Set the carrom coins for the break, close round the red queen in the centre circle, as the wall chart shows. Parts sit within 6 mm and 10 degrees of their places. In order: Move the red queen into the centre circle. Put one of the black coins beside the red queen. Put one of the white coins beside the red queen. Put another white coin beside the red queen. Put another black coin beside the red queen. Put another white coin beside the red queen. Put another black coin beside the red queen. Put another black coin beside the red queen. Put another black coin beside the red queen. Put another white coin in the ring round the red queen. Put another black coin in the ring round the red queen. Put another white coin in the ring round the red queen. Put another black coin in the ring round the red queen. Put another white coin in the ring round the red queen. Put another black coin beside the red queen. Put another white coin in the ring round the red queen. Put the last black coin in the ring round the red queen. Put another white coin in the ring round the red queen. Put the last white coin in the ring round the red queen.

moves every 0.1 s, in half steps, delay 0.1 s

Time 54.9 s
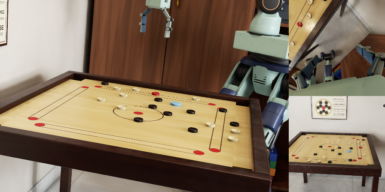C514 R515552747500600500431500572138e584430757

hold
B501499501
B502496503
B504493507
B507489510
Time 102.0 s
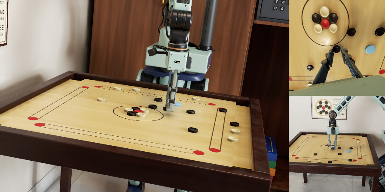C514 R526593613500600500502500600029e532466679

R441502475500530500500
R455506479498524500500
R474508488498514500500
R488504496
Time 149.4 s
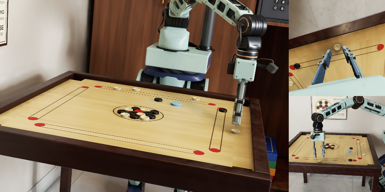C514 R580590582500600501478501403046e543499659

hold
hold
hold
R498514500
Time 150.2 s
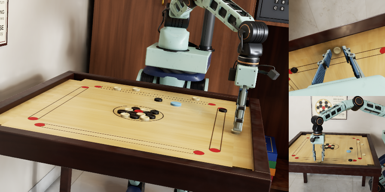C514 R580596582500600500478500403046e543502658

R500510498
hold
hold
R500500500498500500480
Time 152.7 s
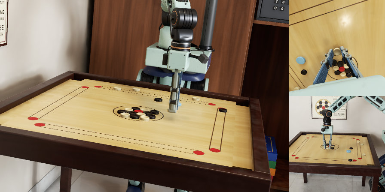C514 R527592603501600499478500403029e506476677

R474510510
R489506504
R498502502
hold
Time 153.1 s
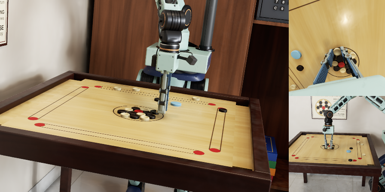C514 R522594606501600500478500403029e505476678

hold
R500510498
R498518498502500502500
R498518500
R500512500
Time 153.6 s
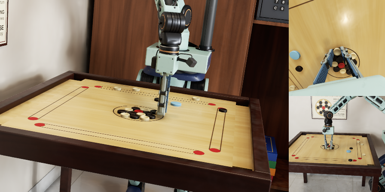C514 R522596605500600501478501402029e505478676

R500508500
R500504500500500500510
hold
hold
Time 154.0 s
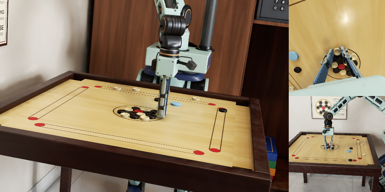C514 R522598605499600500478500402031e505478676

hold
R504500499
R523498495
R540498492
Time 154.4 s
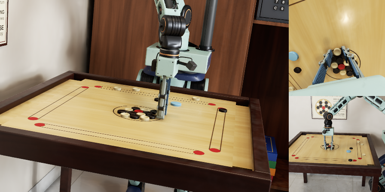C514 R522598605499600501478500402040e506479676

R531500493
hold
R500500500
R500500500500500500478
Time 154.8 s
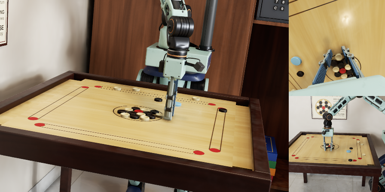C514 R527598604499600501478500402040e509479674

hold
hold
hold
hold
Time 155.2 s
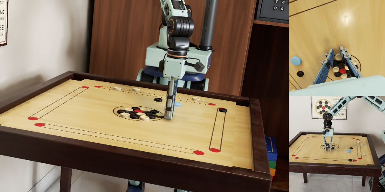C514 R528598604499600501478500402018e509479674

hold
hold
R494500501
R490502502
R487502504
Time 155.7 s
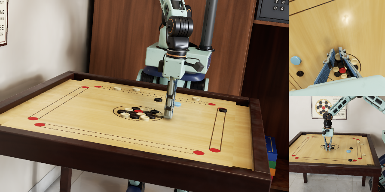C514 R526598604499600501478500402018e508479674

R487500504
R490498502
R492500501
hold
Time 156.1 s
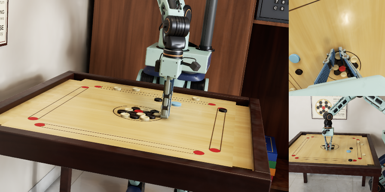C514 R524598605499600501478500402018e507479675

R500498500
R506484499
R512470500500500500528e498488510
R525470510
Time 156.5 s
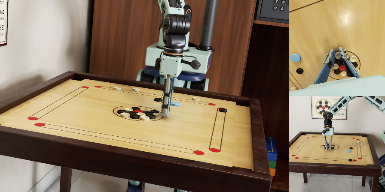C514 R525596605499600501478500402018e507478675

R539476524
R559478539
R569478549
R575482554
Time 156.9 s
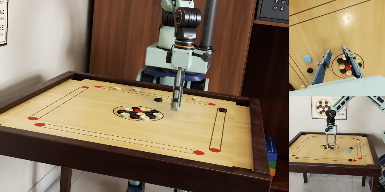C514 R537589613499600500478500403046e512470680

R575484554
R576490556
R575494554
R577498554
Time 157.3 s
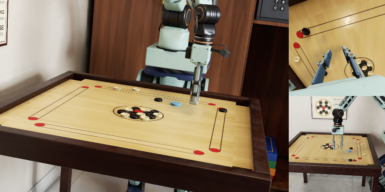C514 R552587623499600500478500403046e518464684

R575502554
R575508554
R573510554500500498500
R562512546
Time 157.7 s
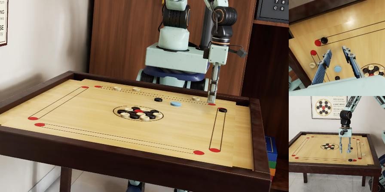C514 R570588636499600500478500403046e529459687

R549512536
R533510523
R520506515
hold
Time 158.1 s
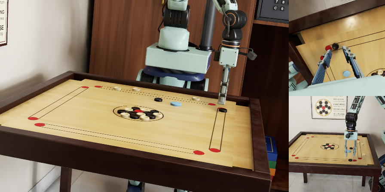C514 R578590642499600500478500403046e533459687

R502502500
hold
hold
R498514500
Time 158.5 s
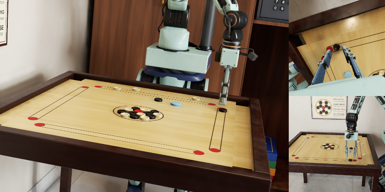C514 R579591642500600500478500403046e534459686

R498528500
R500530500
R500522500
R500516502
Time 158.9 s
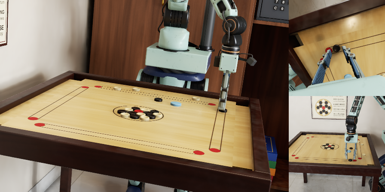C514 R579596642500600500478500402046e535462683

R500510500
hold
hold
R500500500500500500480
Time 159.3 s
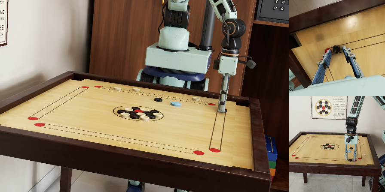C514 R579598642500600500478500403046e535463683

hold
hold
hold
hold
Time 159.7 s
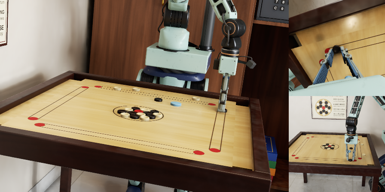C514 R579598642500600500478500403030e535463683

hold
R500498500500500500494
R500484500
R496472499
R477474494500504500500
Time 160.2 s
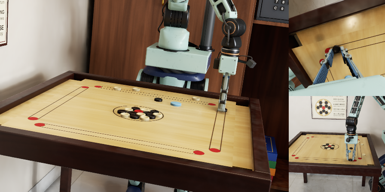C514 R579595642500600500478500402029e535461684

R453482489500508500500
R430484483500512500500
R412484478502516500500e449492516
R406486477502516500500
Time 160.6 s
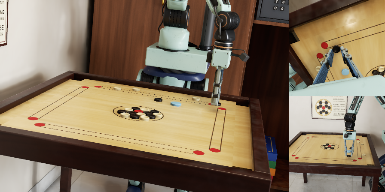C514 R567591640500600500471500404029e526458688

R404490477500516500500
R404492477500516502500
R404494477500516502500
R405496475500516500500
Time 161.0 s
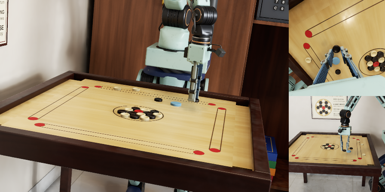C514 R545589635500600501459501409029e517458692

R407498475500516500500
R404502477500516502500
R404506477500516502500
R404508477500516500500
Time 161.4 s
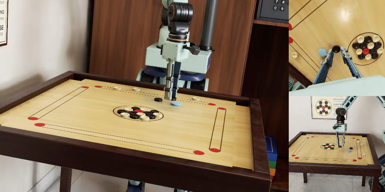C514 R524589630500600501448501414029e508460692

R406510477500516500500
R406512477498516502500
R409514476498516502500
R420514479500514502500
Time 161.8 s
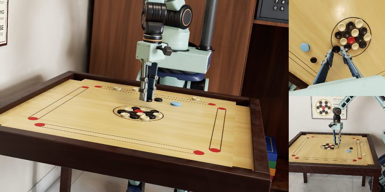C514 R506591625500600501439501421029e502464692

R436514484500512502500e468526495
R457510489e476518498
R477506494500504500500e488508498
R490504496
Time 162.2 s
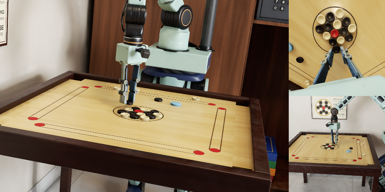C514 R491594622500600501433501426029e494470690

R498502500
hold
hold
R500510498498500502500
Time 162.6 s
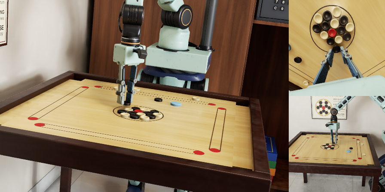C514 R490594622500600501432501427029e494470690

R501518496
R503518496
R505512495
hold
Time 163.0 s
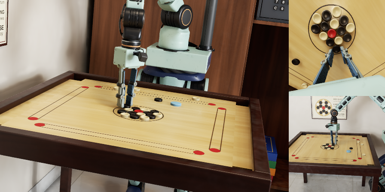C514 R491597621499600500432500427029e495471688

R502502498500500500516
hold
R500502500
hold
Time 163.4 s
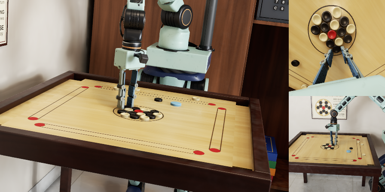C514 R491598620499600500432500427044e495472688

R500498500
R500482500
R499468506500502500500
R502468525502508500500
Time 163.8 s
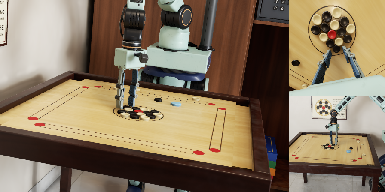C514 R491595620499600500432500427046e495470690

R505476547506514501500
R509478572508524503500
R512478589510530504500
R513480597512532504500
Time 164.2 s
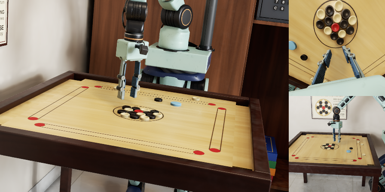C514 R493590633498600504422501437046e500460697

R513484597512532504500
R513488597512530504500
R513494597512532504500
R513500597512532504500
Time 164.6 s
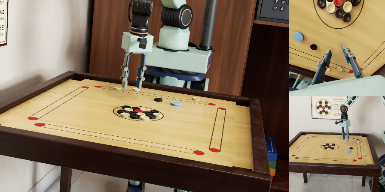C514 R496586654497599512409502458046e508452707

R514502595512532504500
R513508597512532504500
R512512595512530504500
R509514582510526504500
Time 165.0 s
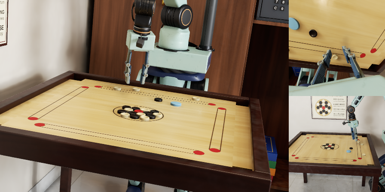C514 R499588676498598520402501481046e513447713

R508512564508522503500
R505510543506514501500
R504506525504508501500
R502504510
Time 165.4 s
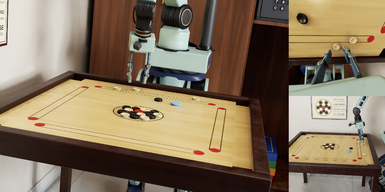C514 R500590688499597524400500495046e514447714

hold
hold
R498500500
R498502500502500500500
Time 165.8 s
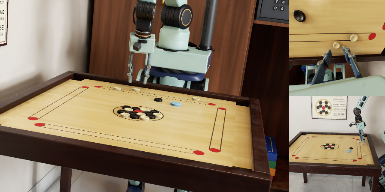C514 R500590689499597525400500496046e514447714

R498512502
R497524504
R497528504
R498524500
